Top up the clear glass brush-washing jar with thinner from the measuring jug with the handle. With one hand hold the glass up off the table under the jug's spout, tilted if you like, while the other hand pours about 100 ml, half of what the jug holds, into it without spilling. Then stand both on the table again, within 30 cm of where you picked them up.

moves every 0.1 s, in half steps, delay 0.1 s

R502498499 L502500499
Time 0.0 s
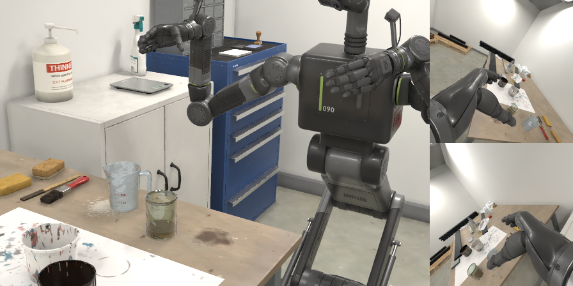C519 R463569650495534406401488501096t515488623i521606624m504606625r487607622l472604602e494634708 L567566551407535513519512597096t515512623i521394624m504394625r487393622l472396602e660613541

R499506493500498500500 L496504498
R495518485500496500500 L485514495
R487536472502494499500 L467530489500502497500
R478556459500490497500 L450546485502504496500
R471572448502486496500 L433558481503504495500
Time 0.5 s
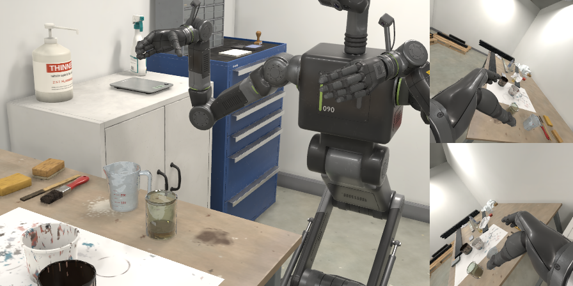C519 R461574647498534406401489498096t515488623i521606624m504606625r487607622l472604602e496637707 L562570549408536514519512597096t515512623i521394624m504394625r487393622l472396602e658615542

R466582442500484497500 L424568478502504493500
R467586439500484497500 L419570479502506493500
R467588439502484496500 L422570480502506493500
R468588438502484496500 L421572478502504493500
R465588438500484497500 L421572478502504493500e459524514
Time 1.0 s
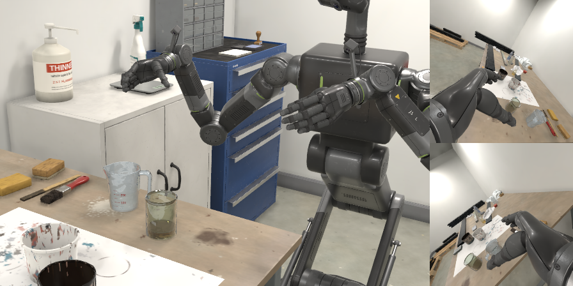C519 R452596632513535407402493484096t515488623i521606624m504606625r487607622l472604602e504648702 L543588545411541519525509596096t515512623i521394624m504394625r487393622l472396602e649624545

R465588438500484497500 L419572479503504495500e458520512
R465588438502484496500 L419570479503504495500e455518515
R467586439502484496500 L419570479502504493500e450516516
R467586439500484497500 L422568480502504493500e449512517
R467586439500484497500 L421570478502504493500e448508516
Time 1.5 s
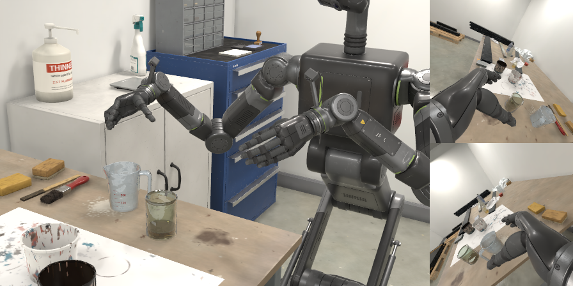C519 R443619617528535410405496469096t515488623i521606624m504606625r487607622l472604602e507653696 L521607541415546524530505595096t515512623i521394624m504394625r487393622l472396602e638629549

R467586439502486496500 L419570479502504496500e445504518
R466582442502486496500 L419568479500504494500
R470574447500486497500 L422568480502504493500
R476560457502490499500 L425564480502504493500
R484542469502492499500 L432560482502504496500
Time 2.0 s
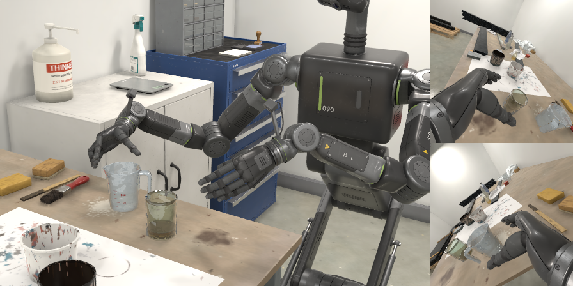C519 R435640602541534415410499456096t515488623i521606624m504606625r487607622l472604602e504653685 L501625536419551529534502594096t515512623i521394624m504394625r487393622l472396602e624630554

R491522484 L446546486502502496500
L462532490
R503498500 L478514493
L493504498500500500500
L502498499
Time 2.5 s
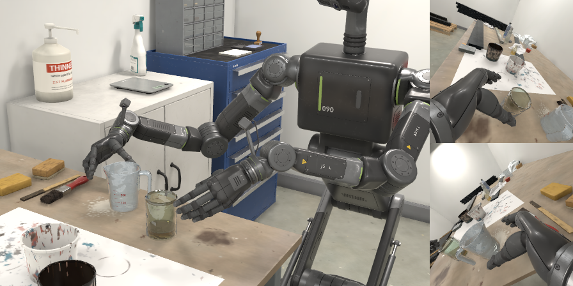C519 R433645599543534417411500454096t515488623i521606624m504606625r487607622l472604602e502652681 L489635534421553531536500593096t515512623i521394624m504394625r487393622l472396602e612628558

hold
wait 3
R504494502 L504494502
hold
hold
hold
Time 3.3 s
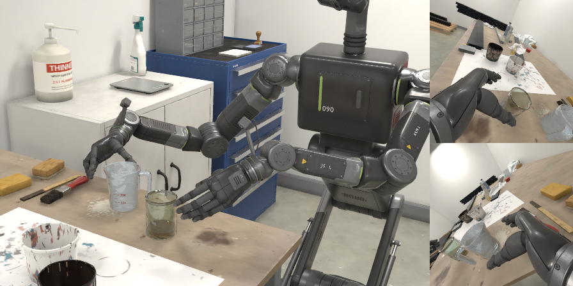C519 R433645599543534417411500454096t515488623i521606624m504606625r487607622l472604602e502652681 L489635534421553531536500593096t515512623i521394624m504394625r487393622l472396602e612627558

R510500487 L491504508t500498501i500502501m500503500r500503500l500502501
R518506469 L476512512t500495501m500501500r500504500e478486505
R531516444 L456524522t500483504i500508503m500505501l500502501e462472508
R540522429 L446530523t500497501i500502501m500501500e451464513
R541524428 L445532525t500503500m500502500e446468523
R536520440 L455526518e450472524
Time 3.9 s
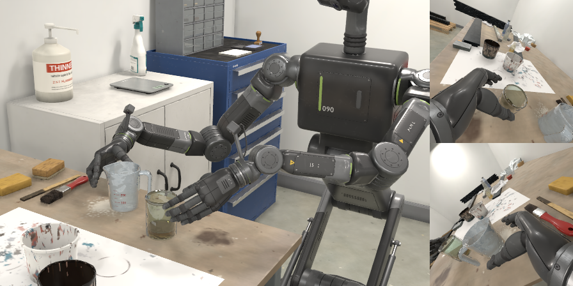C519 R438648589543534417411500454096t515488623i521606624m504606625r487607622l472604602e505654677 L481640537421553531536500593087t515501626i521401626m504397626r488397622l472398603e606623560

R528514455 L466520513t500504499e459474522
R521508469 L477514509e467476517
R513504484 L488506508
hold
hold
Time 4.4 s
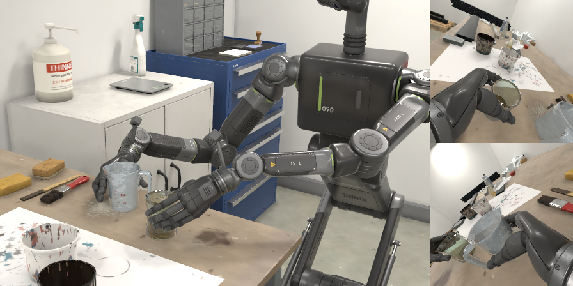C519 R443652578543534417411500454096t515488623i521606624m504606625r487607622l472604602e508657671 L473645541421553531536500593095t515509624i521399626m504398625r488397622l472398603e597617565

R503496500
L503496500
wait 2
Rt500505501m500495500r500495500l500497502 Lt500495500i500501499m500505500r500505500l500501501
hold
Rt500504501m500495500r500495500l500497502 Lt500495500i500501499m500505500r500505500
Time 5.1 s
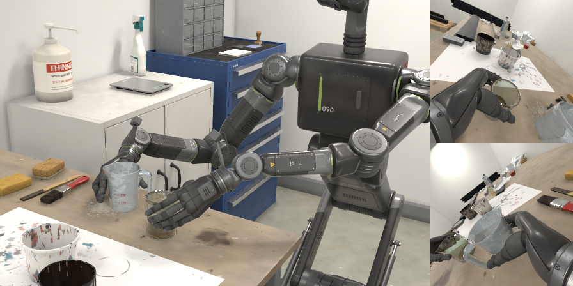C519 R443652578543534417411500454096t515490624i521606624m504604625r488604622l472603603e508657671 L472645541421553531536500593090t515506625i521401626m504400625r488400622l472398604e597617565

Rt500506500m500495500r500495500l500496502 Lt500496500i500498499m500505500r500505500l500503501
Rt500506500m500495500r500495500 Lt500495500i500497498m500505500r500505500l500503502
Rm500495500r500495500l500497502 Lt500495500i500492498m500505500r500505500
Rt500505500m500495500r500495500 Lt500495500m500505500r500505500l500499500
Rt500501500m500495500r500495500l500498501 Lt500495500m500505500r500505500l500501500
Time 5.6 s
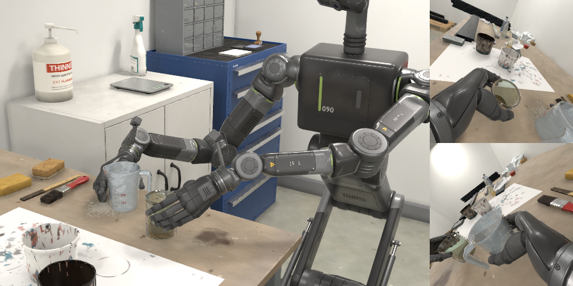C519 R443652578543534417411500454089t515498624i521606624m504596625r488596622l472598606e508657671 L472645541421553531536500593079t515498624i521401626m504408625r488407622l472402605e597617565

Rm500495500r500495500l501495502 Lt500495500m500505500r500505500l500502501
Rm500495500r500495500l500495502 Lt500501500m500505500r500505500
Rm500495500r500495500 Lt500493500i500503501m500502500r500498500
Rt500511501i500496501m500498500r500503500l500502499 Lt501475498i500512503m500506499r500496500l501505502
Rt501529500i500487504m500495500 Lt502458493i499521504m500510499
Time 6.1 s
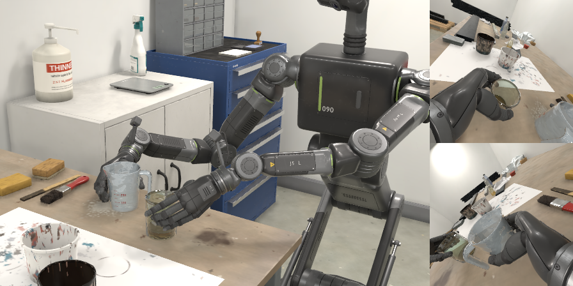C519 R443652578543534417411500454087t515497624i521606624m504591625r488590622l472592608e508657671 L472645541421553531536500593077t515497624i521397625m504412626r488413622l472403606e597617565

Rt502546495i499478504m500490499 Lt503456491i499522503m500514498
R503490500t503548493i499477504m500486499r500497500 L504492502t503458490i499521502m500520497r500501500l500502501
R506480500t503548492i499476504m500486498r500494500l500499500 L504482502t503458489i500520501m500521497r500503500l500503501e502488493
R510462502t504550491i500480503r500494500 L507468505e505478485
R514442504r500502500 L511454507500504500500t503457488i500516501e510466478
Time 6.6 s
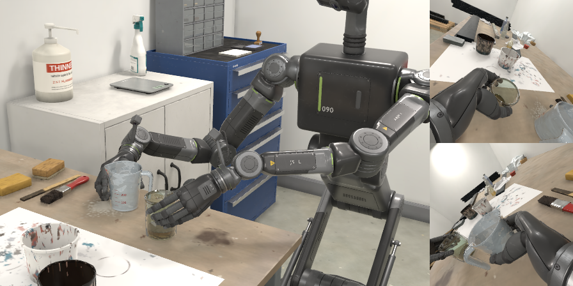C519 R444650578543534417411500454080t512499624i521599626m504589625r488590622l472594607e508657671 L472644541421553531536500593066t515490625i520408627m503410625r488410621l473409609e597617564

R524424506500496500500t507550492m501489499r500504500 L519446513500510500500m501521497r500506500e521456466
R539414509500488497500 L528442521500520500500e532446457
R559418510502480493500t508550492i499482503r500497500 L539452527500530500500e540448455
R578430512504472489500r500494500 L544464530500536500500e543458461
R591444514505466488500 L547478534500540500500
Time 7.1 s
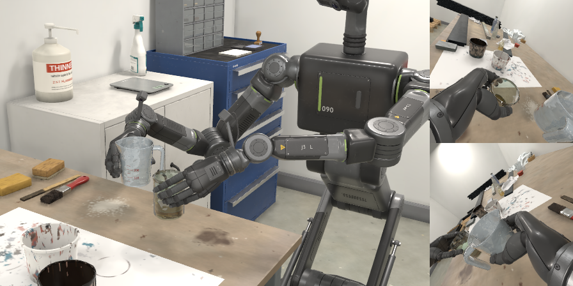C519 R453633580552534421416504446080t513499624i521599626m504589625r488591622l472594607e504654673 L478632545427553542550500587066t516490625i520408627m504410625r487411621l473410609e604606555

R595456516505464488500t508550492m500489499r500503500 L545484535500542500500
R597460515504462486500 L543484535500542500500
R598464516504460486500 L541484536500542500500
R598462516504460486500r500496500 L540484532500538503500e516524497
R598462513507462486500 L535486528500534503500
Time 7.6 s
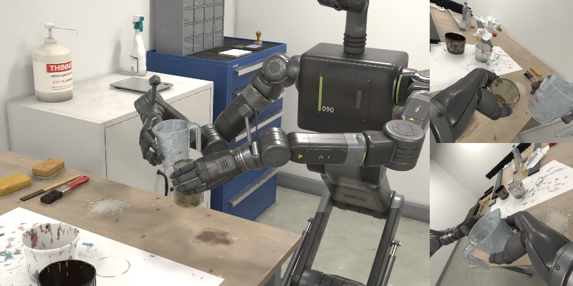C519 R478623584577529443438515423080t514499624i521599626m504589625r487593622l472594607e502652675 L490629554446554565577499564066t516490625i520408627m504410625r487411621l473410609e612606550

R597462512508462485500 L528488521500526503500
R596462508509462482500i499483503r500503500 L521492516501518502500t501457489i501515501r500506500
R587464500509466479500 L513494510500510500500
R579464491513472476500e499494456
R565466481518478474500r500497500 L503496503500502500500
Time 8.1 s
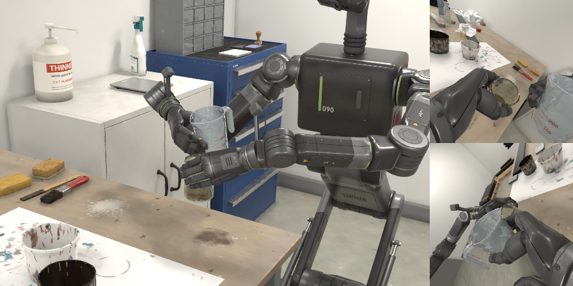C519 R502614585594519472467528410080t515500624i520599626m503589625r487592622l472594607e500650671 L495628559457553573586500550066t515490625i520408627m504410625r487411621l473410609e614609549

R549470474520484475500r500495500
R531476471520490477500 L504496502
R518480474520496480500r500503500
R510486478515498484500
R509488482512500487500
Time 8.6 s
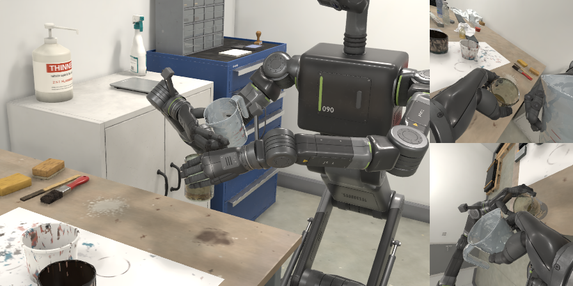C519 R510608579599503483484548414080t515500624i520600626m503589625r487591622l472594607e498647661 L495627559458553573587500550066t515490625i520408627m504410625r487411621l473410609e614610549

R505490485509500489500t505550491r500496500
R505490488509500492500
R505492490506500495500
Rm501488499r500503500
hold
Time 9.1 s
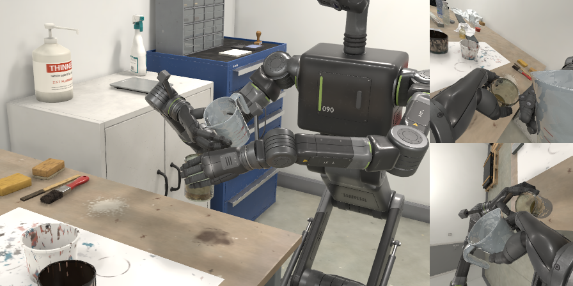C519 R511606576599496484489555417080t515500624i520600626m503590625r487590622l472594607e498645657 L495627559458553573587500550066t515490625i520408627m504410625r487411621l473410609e614609549

hold
Ri500482503r500495500
Lt500457488r501506500
hold
Rr500503500
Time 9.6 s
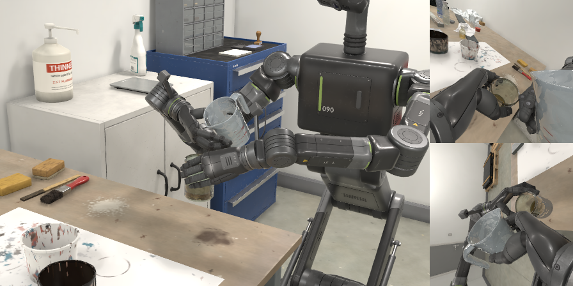C519 R511606576599496484488555417081t515500624i520601626m504590625r487590622l472594607e498645657 L495627559458553573587500550066t515490625i521408627m504410625r487411621l473410609e614609549

hold
hold
Rr500496500
hold
hold
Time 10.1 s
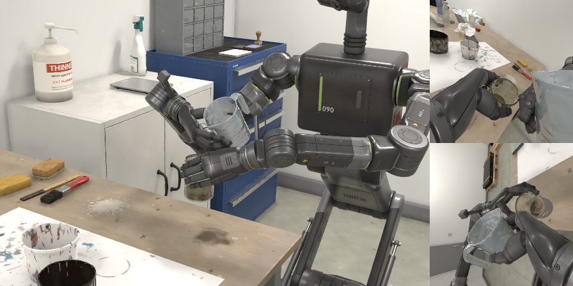C519 R511606576599496484488555417081t515500624i520601626m504590625r487591622l472594607e498645657 L495627559458553573587500550066t514490625i521409627m504409625r488411621l473410609e614609549

Rr500503500
Lt503457488i500513501r500506500
hold
Rr501495500
hold
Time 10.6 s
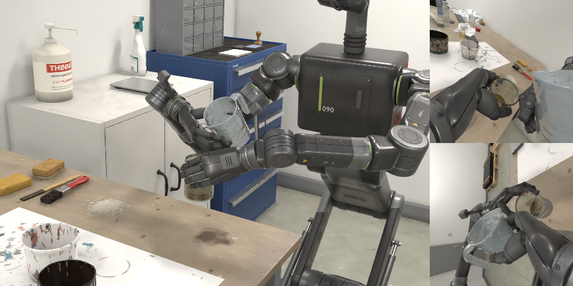C519 R511606576599496484488555417081t515500624i520601626m504590625r487593622l472594607e498645657 L495627559458553573587500550066t514490625i521408627m504409625r487411621l473410609e614609549

hold
Rr500503500
hold
hold
Rr500495500
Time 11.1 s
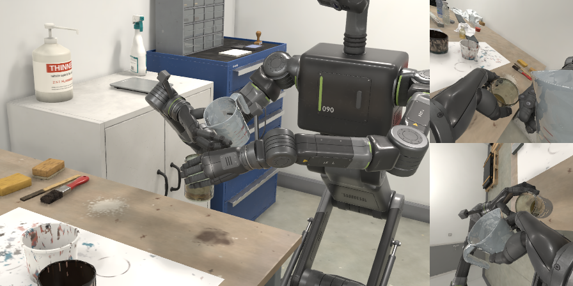C519 R511606576599496484488555417081t515500624i520601626m504590626r488593622l472594607e498645657 L495627559458553573587500550066t514490625i521408627m504409625r487411621l473410609e614609549

hold
hold
Rm500488499r500503500
hold
hold
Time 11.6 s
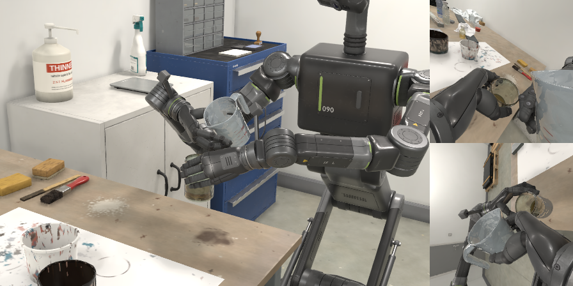C519 R511606576599496484488555417081t515500624i520601626m504590626r488591622l472594607e498645657 L495627559458553573587500550066t514490625i521408627m504409625r487411621l473410609e614609549

Rr500495500
hold
Lt504457488
Rr500503500
R500496500505500496500
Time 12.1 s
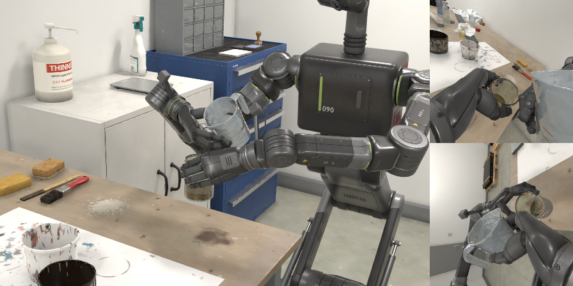C519 R511606576599496484488555417081t515500624i520601626m503590625r488590622l472594607e498645657 L495627559458553573587500550066t515490625i521408627m504410625r487411621l473410609e614609549

R497498500514500488500
R497502500520500483500i500482504r500495500
R500504500520500483500
R503502500518500484500
R503500500514500488500m501486499r500502500
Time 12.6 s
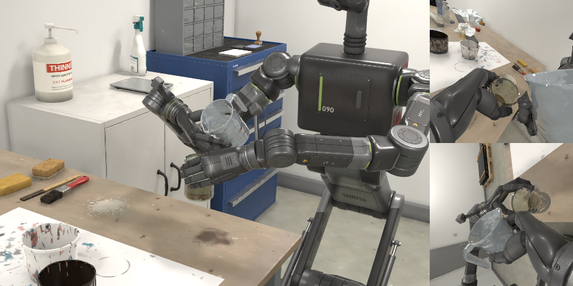C519 R510607575598487483495566425080t515501624i520600626m503590626r488591622l472594607e497645657 L495627559458553573587500550066t516490625i520408627m504410625r487411621l473410609e614609549

R501498502511500491500
R501498502509500492500r500501500
R503496500509500492500t505548491r500495500
R503496500509500492500
R503494500508500491500r500497500
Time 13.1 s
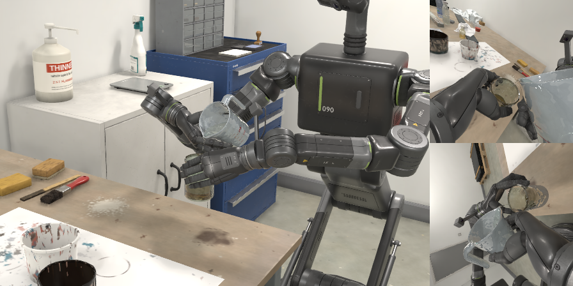C519 R510607575596480481501573431080t516501624i520601626m504591626r488591622l472594607e497645657 L495627559458553573587500550066t516490625i520408627m504410625r487411621l473410609e614609549

R503496500506500492500r500501500 Lt501457488
R503496500508500494500
R503496500508500494500
R503496500508500494500t504548491r500496500
R503496500506500495500
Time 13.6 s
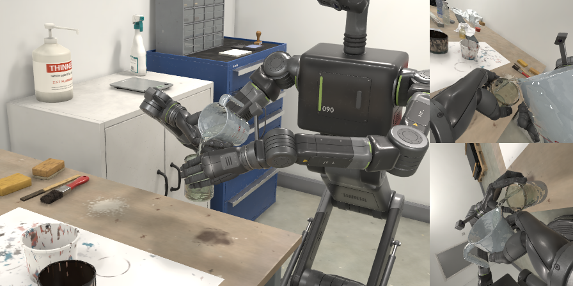C519 R510607575595475479507577436080t516501625i520601626m504591626r487592622l472594607e497645657 L495627559458553573587500550066t515490625i520408627m504409625r487411621l473410609e614609549

R503496500506500495500
R503496500505500496500r500501500
R504496502503500497500
R504496502
Rt503548491i501483503r500496500
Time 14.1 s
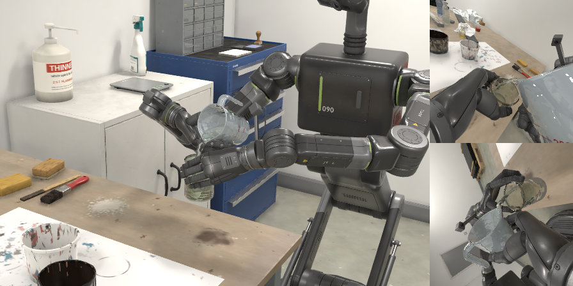C519 R509606575593472478510579439080t516501625i520601626m504591626r487592622l472594607e497645657 L495628559458553573587500550066t515490625i520408627m504409625r487411621l473410609e614609549

R503496500500500500500
hold
Rr500499500
hold
hold
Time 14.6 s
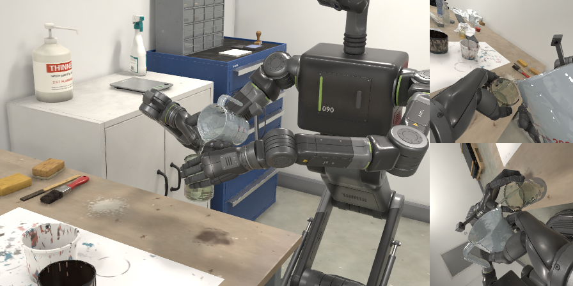C519 R509606575593472478510579439079t515502625i521599626m504591626r487592621l472594607e497644656 L495628559458553573587500550066t515490625i520408627m504409625r487411621l473410609e614609549

hold
hold
hold
hold
hold
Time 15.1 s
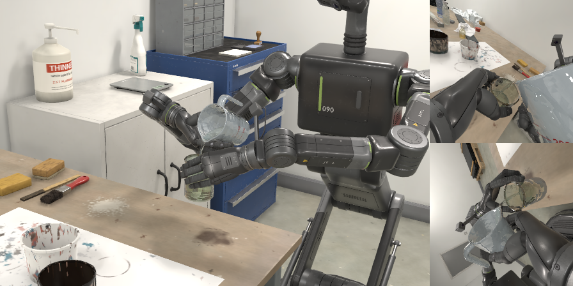C519 R509606575593472478510579439079t515502624i521599626m504591626r487592621l472594607e497644656 L495628559458553573587500550066t515490625i520408627m504409625r487411621l473410609e614609549

hold
hold
hold
R504496502497500503500
R505496503491500508500
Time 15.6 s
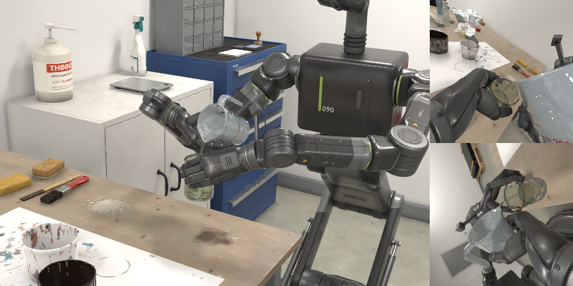C519 R509606575593472478510579439079t515502624i521599626m504591626r487592621l472594607e497645656 L495628559458553573587500550066t515490625i520408627m504409625r487411621l473410609e614609549

R505496503486500514500
R505498503483500517500
R504496502480500520500 Lt501457489i501512501
R504494502478500521500
R504492502478500521500t504547492i500486503r500497501
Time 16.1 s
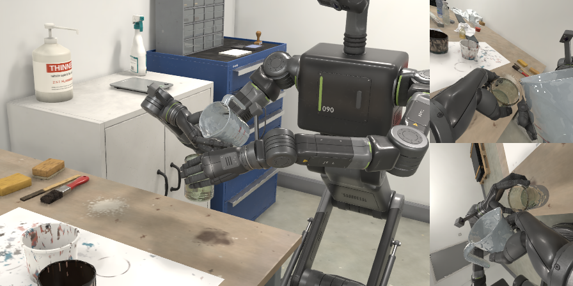C519 R510607575597482482500571429079t515502624i521599626m504591626r487592621l472594607e497645657 L495628559458553573587500550066t515490625i521408627m504409625r487411621l473410609e614609549

R503490503480500520500
R503488503480500517500e503502495
R504488502482500516500r500495500e505502493
R506492500488500510500
R504494502
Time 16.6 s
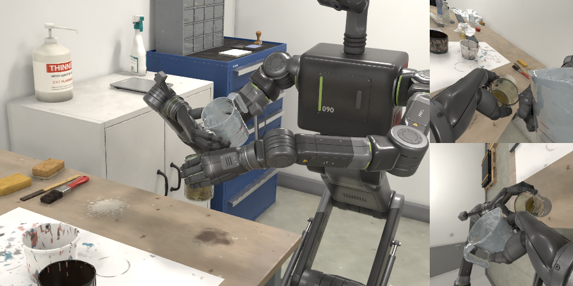C519 R510606575598495483489557419080t515502624i521602625m504591626r487591622l472594607e497645656 L495627559458553573587500550066t515490625i521408627m504409625r487411621l473410609e614610549

Rr500498500
hold
hold
hold
hold
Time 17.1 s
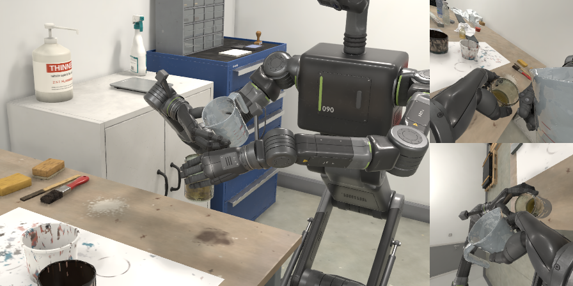C519 R510606576598496483489556418080t515502624i521602625m504591626r487592622l472594607e497645656 L495628559458553573587500550066t515490625i521408627m504409625r487411621l473410609e614609549

hold
R502498506497500505500 L497498497500494500500
R500500513492500509500 L492500491500488500500
R500504521488500513500 L484502485500480500500
R498508528482502516500 L477502480500472500500
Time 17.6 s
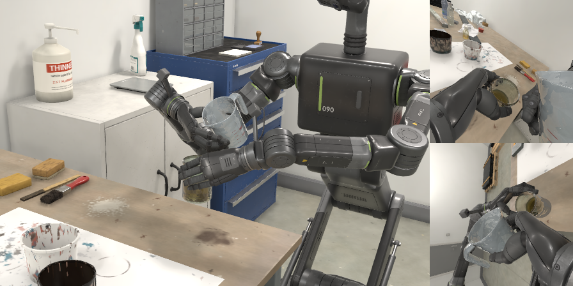C519 R510606577599499483486553416080t515502624i521602625m504591626r487592622l472594607e497645657 L493628557454553571584500555066t515490625i521408627m504409625r487411621l473410609e614609549

R490514535477504522500 L471504475500466500500
R479518537475506526500 L464506470500460500500
R465522533476512528500 L463508469500458500500
R453526525480518525500 L463508471498458501500
R438528514484524524500 L461512470498458501500
